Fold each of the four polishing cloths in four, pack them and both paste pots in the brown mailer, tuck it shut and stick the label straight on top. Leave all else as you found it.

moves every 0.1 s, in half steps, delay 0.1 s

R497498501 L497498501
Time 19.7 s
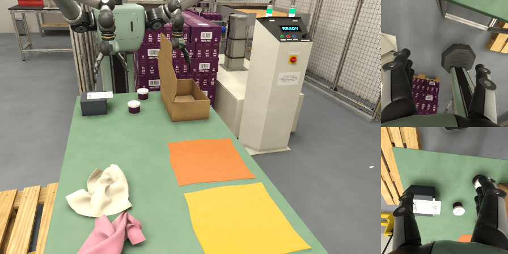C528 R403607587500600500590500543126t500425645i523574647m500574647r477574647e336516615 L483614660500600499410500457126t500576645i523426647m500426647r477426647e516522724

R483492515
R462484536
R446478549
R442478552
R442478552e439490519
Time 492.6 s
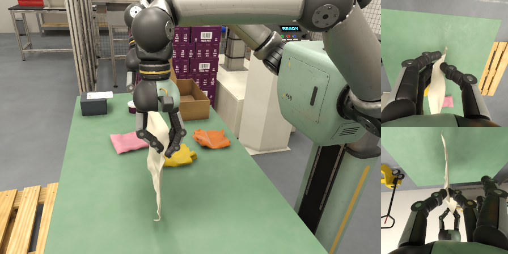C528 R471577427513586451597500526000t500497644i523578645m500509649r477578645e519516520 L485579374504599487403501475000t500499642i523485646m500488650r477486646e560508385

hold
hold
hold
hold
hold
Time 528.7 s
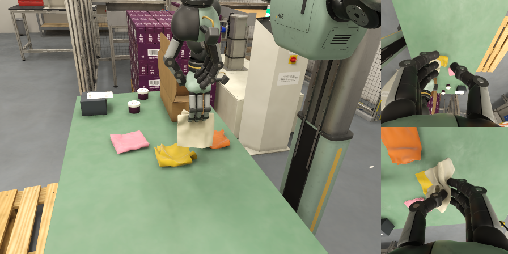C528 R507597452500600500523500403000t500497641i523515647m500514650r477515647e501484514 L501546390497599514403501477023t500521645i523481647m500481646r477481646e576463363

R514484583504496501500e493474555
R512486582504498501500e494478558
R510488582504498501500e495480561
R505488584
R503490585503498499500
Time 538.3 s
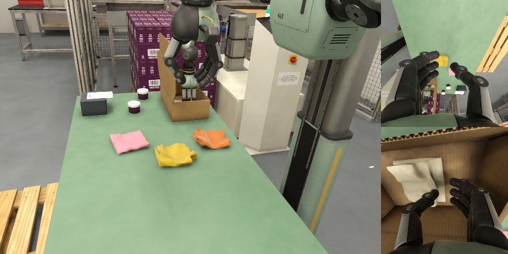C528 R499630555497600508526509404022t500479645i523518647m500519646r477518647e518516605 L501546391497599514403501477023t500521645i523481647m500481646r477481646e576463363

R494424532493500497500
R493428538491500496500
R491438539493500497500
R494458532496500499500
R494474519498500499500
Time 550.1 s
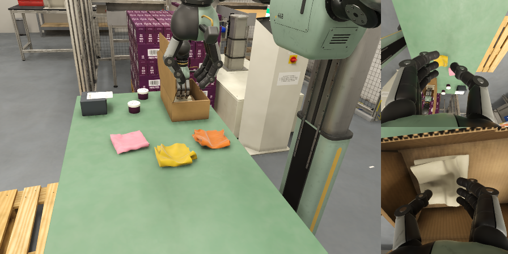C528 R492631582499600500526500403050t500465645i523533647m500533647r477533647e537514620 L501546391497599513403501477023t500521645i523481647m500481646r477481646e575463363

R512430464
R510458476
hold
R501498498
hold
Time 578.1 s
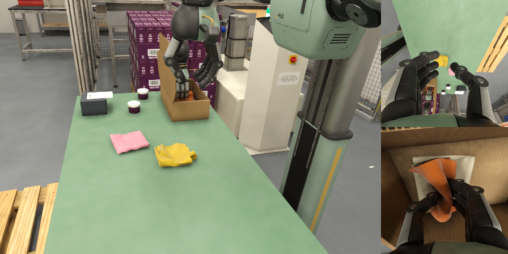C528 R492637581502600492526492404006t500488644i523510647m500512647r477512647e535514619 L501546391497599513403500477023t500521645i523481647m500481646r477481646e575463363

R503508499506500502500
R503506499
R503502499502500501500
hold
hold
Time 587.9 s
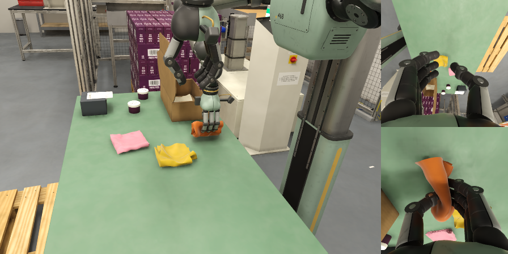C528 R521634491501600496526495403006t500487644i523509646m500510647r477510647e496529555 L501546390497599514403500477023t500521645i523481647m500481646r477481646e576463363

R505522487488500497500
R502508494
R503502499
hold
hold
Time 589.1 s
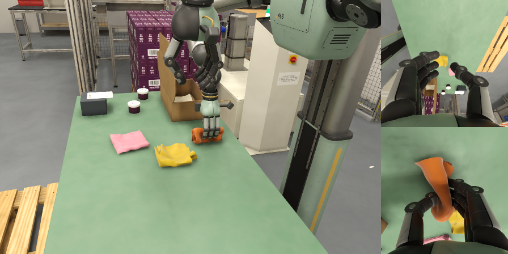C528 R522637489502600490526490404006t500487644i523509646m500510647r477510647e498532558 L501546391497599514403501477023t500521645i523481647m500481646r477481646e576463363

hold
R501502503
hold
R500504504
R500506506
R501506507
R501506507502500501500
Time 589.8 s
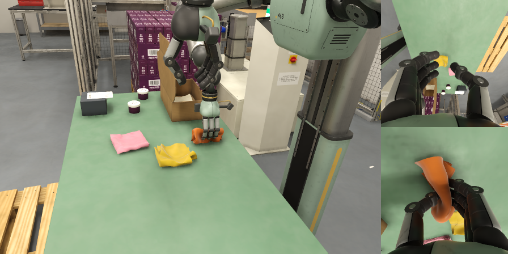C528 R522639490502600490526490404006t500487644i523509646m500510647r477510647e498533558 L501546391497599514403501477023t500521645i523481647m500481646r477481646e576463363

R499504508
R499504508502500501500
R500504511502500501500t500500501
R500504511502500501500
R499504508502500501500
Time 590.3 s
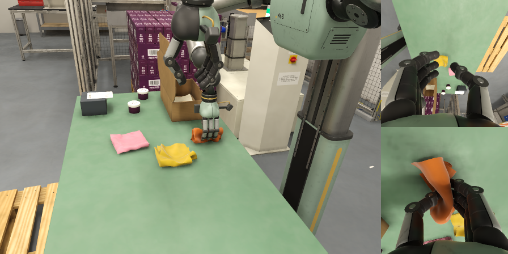C528 R521640492502600492526492404006t500487645i523509646m500510647r477510647e498533559 L501546390497599514403500477023t500521645i523481647m500481646r477481646e576463363

R500504506502500501500
hold
hold
hold
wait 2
R500502504498500499500t500499500i500501501m500499500r500501500
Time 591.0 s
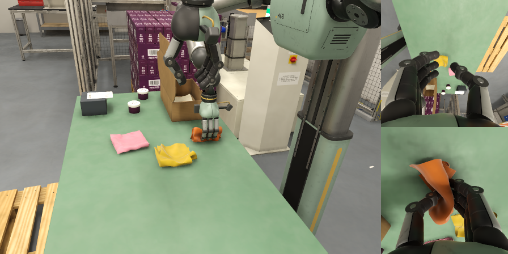C528 R521640493502600493526493404006t500487645i523509646m500511647r477510647e498533558 L501546391497599514403501477023t500521645i523481647m500481646r477481646e576463363

R500504504496500500500t500493500i500508501m500507500r500508500
R500504506t500485500i500517501m500515500r500516500
R500502506498500499500t500482500i500518500m500517500r500518500
R500502506t500483500i500516500m500514500
R499500508t500486500i500509500
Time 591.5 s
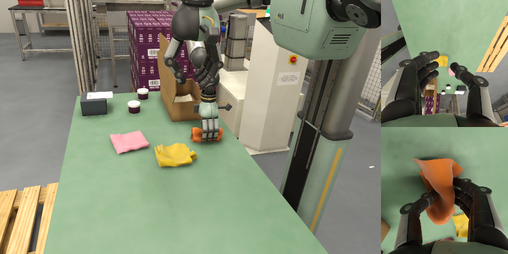C528 R521641493503600491526491404032t500475645i523525647m500524647r477525647e499533561 L501546391497599514403501477023t500521645i523481647m500481646r477481646e576464363

R499502508t500489500i500503500
R499502508t500491500
R501502509
R501502509502500501500
R499502508t500501500i500498499m500498499r500498499
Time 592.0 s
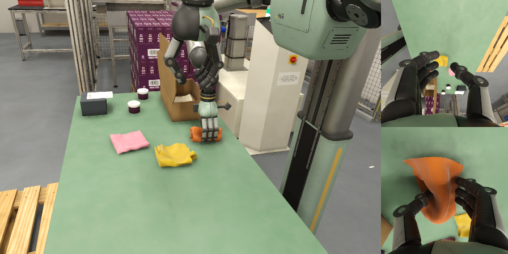C528 R520641495502600492526491404047t500465644i523530647m500530647r477529647e499533563 L501546391497599514403500477023t500521645i523481647m500481646r477481646e576463363

R500502506t500508500i500495499m500495499r500495499
R499500508502500501500t500514498i500493498m500493498r500493498
R499500508t500514498i500493499m500493499r500493499
R500500506t500509498i500495499m500495499
Rt500503500i500497500r500497500
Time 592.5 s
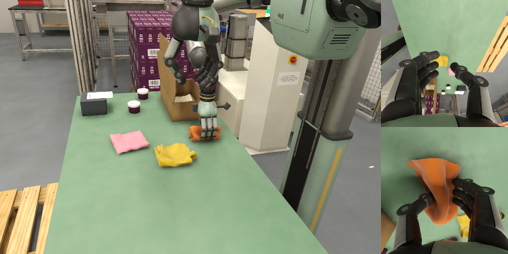C528 R520641497502600493526493404027t500477642i523523645m500522645r477522645e499533563 L501546391497599514403501477023t500521645i523481647m500481646r477481646e576464363

R503498503502500501500t500500501m500498500
Rt500498502i500499501m500499501r500499501
Rt500497502
hold
hold
Rm500499500
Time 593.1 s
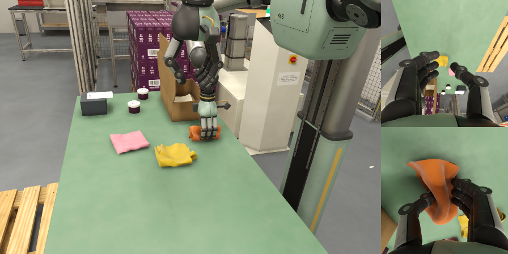C528 R520641497502600494526494404028t500475644i523521646m500521646r477520646e499533562 L501546391497599514403500477023t500521645i523481647m500481646r477481646e576463363

R501500503497500501500t500501500i500498500m500498500r500498500
R500498504492500499500t500510497i500494499m500494499r500494499e503492525
R500496506484500496500t500520493i500489497m500489497r500489497
R499496508481500494500t500525489i500486495m500486495r500486495
R501498509483500495500t500521491i500487496m500487496r500487496
R499498508486500497500t500512495i500491498
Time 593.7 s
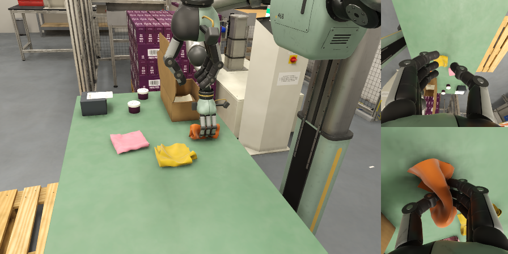C528 R520641498504599485525484405005t500490640i523512644m500513644r477511644e501532571 L501546390497599514403501477023t500521645i523481647m500481646r477481646e576463363

R500498506488500497500t500508498i500495500m500491499r500495500
R500498506492500499500t500504499i500498500m500493499r500498500
R500500506496500500500t500502501i500500501m500494500r500499501
R502502505498500499500t500500501m500496499r500500501
R502500505t500498501i500501501m500497499r500500501
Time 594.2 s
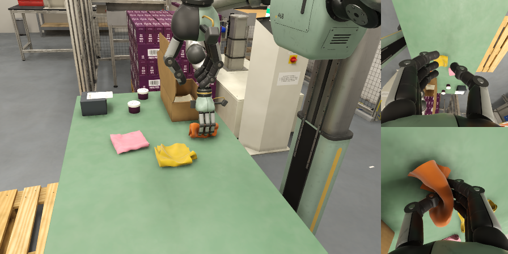C528 R519640499506597476525475406005t500490641i523508644m500512646r477508644e504531580 L501546391497599514403501477023t500521645i523481647m500481646r477481646e576463363

R501500503502500501500t500498501m500497499
R500500500504500501500t500497502i500501501m500498500r500500501
R503502499510500502500t500497502i500501501r500501501
R503502499516500504500i500501501m500499500
R503502497516500504500
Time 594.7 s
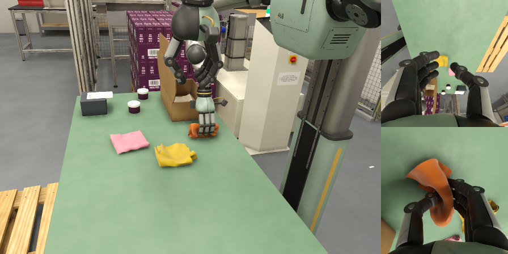C528 R519641500506598479525478406007t500486643i523510646m500511646r477509646e503531577 L501546391497599513403500477023t500521645i523481647m500481646r477481646e575463363

R503502497516500504500m500499500
R503502497513500505500t500499501
R503502499509500504500
R501500503506500502500
R501500503
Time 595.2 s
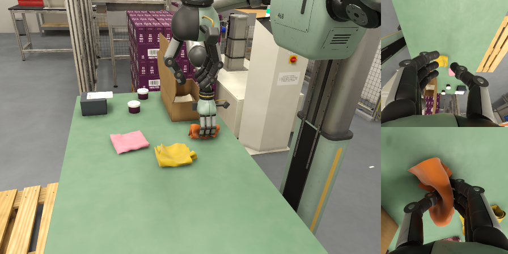C528 R519641499502600491526491404008t500485644i523510646m500511646r477510647e500532567 L501546390497599514403501477023t500521645i523481647m500481646r477481646e576463363

Rt500499500
hold
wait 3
R501502503
R501502503498500499500
hold
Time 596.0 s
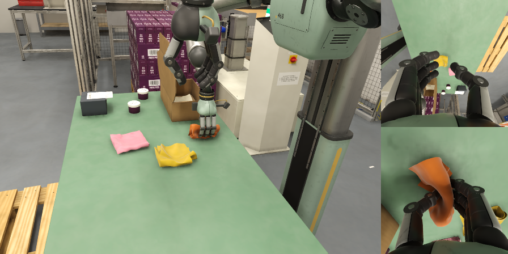C528 R519641499502600492526492404009t500485644i523510646m500511646r477510647e499532566 L501546391497599514403500477023t500521645i523481647m500481646r477481646e576463363

hold
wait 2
Rt500497501i500502501m500501500r500502500
Rt500489501i500512501m500511501r500512501
R501502503t500480501i500523501m500522501r500519501
Rt500478501i500522500m500522500r500523500
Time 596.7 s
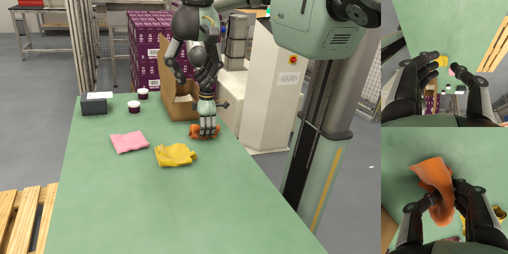C528 R519641499502600492526492404017t500482644i523516647m500516647r477516647e500532566 L501546391497599514403501477023t500521645i523481647m500481646r477481646e576463363

Rt500478500i500517499m500517499r500518499
Rt500481500
Rt500484500
Rt500487500
hold
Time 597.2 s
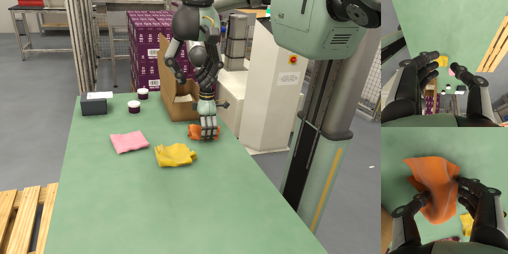C528 R519641499502600492526492404060t500459644i523537646m500536646r477537646e499532566 L501546390497599514403500477023t500521645i523481647m500481646r477481646e575463363

R502504505
R501504507t500496500
R501504509t500498501
R501504509500500500500t500500501
R498504510i500499500m500499500r500499500
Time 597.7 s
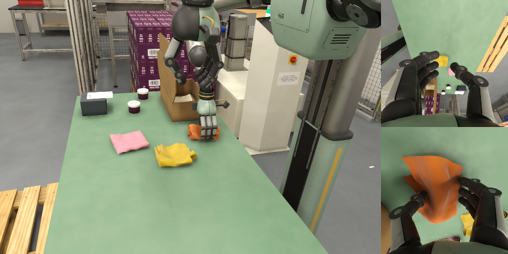C528 R519641500501600493526493404063t500456644i523537646m500537646r477537646e500532566 L501546391497599514403500477023t500521645i523481647m500481646r477481646e575463363

R498504510500500500500t500510500i500495500m500495500r500495500
R500504511t500518498i500491499m500491499r500491499
R501504509500500500500t500519498i500490499m500490499r500490499
R501504507t500513498i500492499m500492499r500492499
R500502506500500500500t500506500i500494500m500494500r500494500
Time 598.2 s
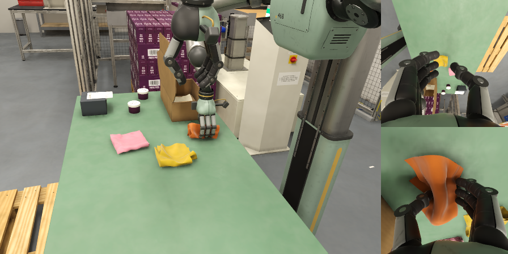C528 R518641502501600494526494404039t500471643i523529646m500528646r477529646e500532567 L501546391497599514403501477023t500521645i523481647m500481646r477481646e575463363

R500500506t500501501i500496500m500495500r500495500e499494497
R500500506502500501500t500499501
R501500507t500498502i500498501
R501500507m500499501
Rt500497502r500500501
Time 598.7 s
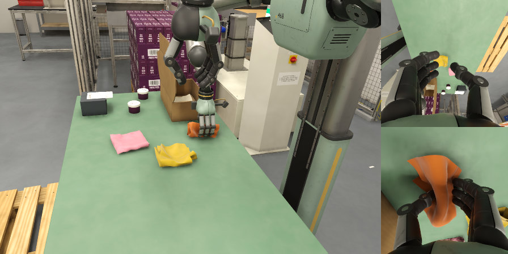C528 R518641503501600496526496404030t500475643i523524646m500523646r477523646e499531567 L501546390497599514403500477023t500521645i523481647m500481646r477481646e576463363

Rt500498501i500499500r500499501
Ri500498500m500498500
hold
Rr500499500
hold
R501498503t500498501i500501500m500501500r500501500
R502494501502500501500t500495501i500505500m500505500r500505500
R502486501t500492501i500510500m500510500r500509500
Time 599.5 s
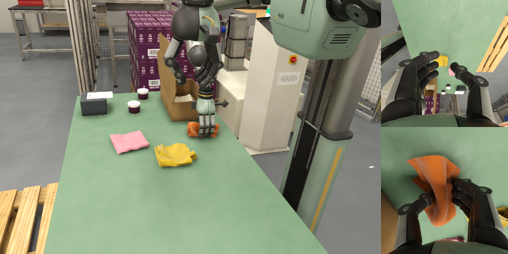C528 R518641504501600496526496403031t500474644i523522646m500522646r477522647e499531567 L501546391497599514403501477023t500521645i523481647m500481646r477481646e576463363

R503478499504500500500t500492500i500510500m500510500r500510500
R502472501506500500500
R502472501t500497500m500504500
R501474503504500501500
R500474504506500502500
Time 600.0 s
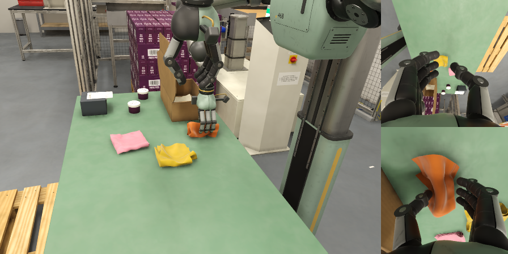C528 R518635504500600500526500403049t500466645i523533646m500532647r477533647e498528565 L501546391497599514403501477023t500521645i523481647m500481646r477481646e576463363

R501476509506500502500
R499478514506500502500
R497484518
R496492522504500500500
R496496522506500500500
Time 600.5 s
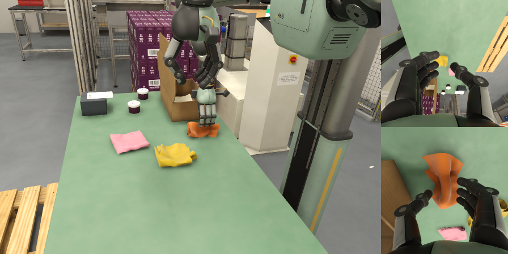C528 R517630507498600504526504404050t500466645i523533646m500533647r477533647e497524564 L501546391497599514403501477023t500521645i523481647m500481646r477481646e576463363

R497498518
R500500511502500501500
hold
R501500503
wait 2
R500500504
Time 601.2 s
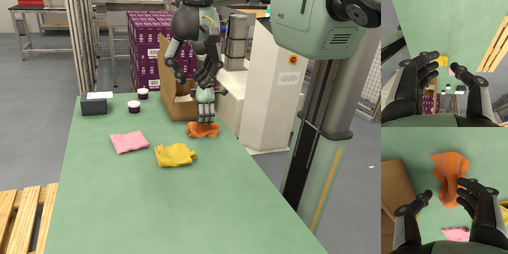C528 R516630510498600507526507404050t500466645i523533646m500533647r477533647e497523565 L501546391497599514403501477023t500521645i523481647m500481646r477481646e576463363

R500502506
R501506509
R500508511
R499510508
R500512506e501502498
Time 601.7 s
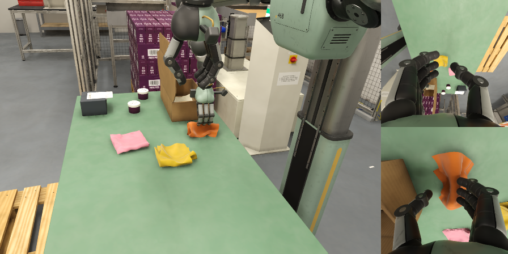C528 R516631512498600507526507404050t500466645i523533646m500533647r477533647e498524567 L501546391497599514403501477023t500521645i523481647m500481646r477481646e576463363

R502512505
R501512503
R500514504
R502512505
R502510505
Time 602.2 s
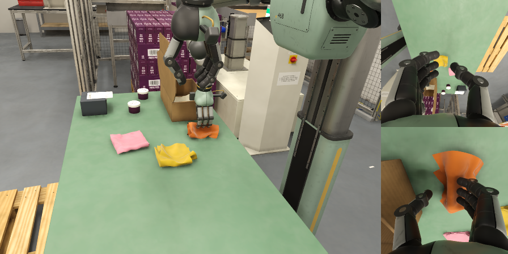C528 R515635513498600507526507404050t500466645i523533646m500533647r477533647e498526567 L501546391497599514403501477023t500521645i523481647m500481646r477481646e576463363

R500506504
hold
R502500501
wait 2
R503500499
R503500497
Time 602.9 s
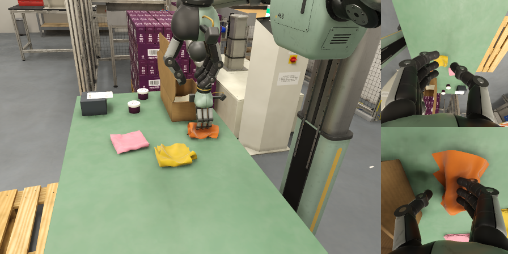C528 R515636513498600507526507404050t500466645i523533646m500533647r477533647e498526568 L501546391497599514403501477023t500521645i523481647m500481646r477481646e576463363

R505500493
R504502491
R504502491
R504502491
R506502491
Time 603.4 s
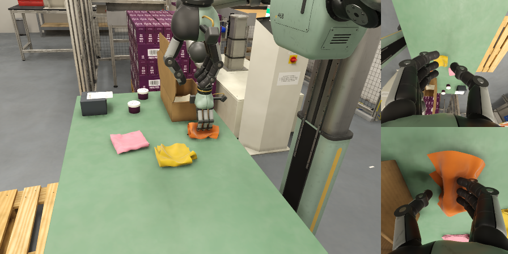C528 R516637511498600507526507404050t500466645i523533646m500533647r477533647e498527565 L501546391497599514403501477023t500521645i523481647m500481646r477481646e576463363

R506502491
R504502491
R504502491
R505500493
R504500495
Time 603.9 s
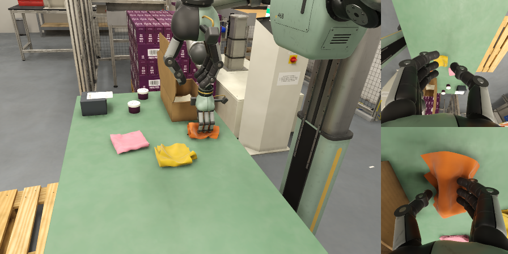C528 R517638508498600507526507404050t500466645i523533646m500533647r477533647e498529562 L501546391497599514403501477023t500521645i523481647m500481646r477481646e576463363

hold
hold
hold
R502494501t500503500i500497500m500497500r500497500
R502488501t500507500i500493500m500493500r500493500
R502482501t500510500i500490500m500490500r500490500
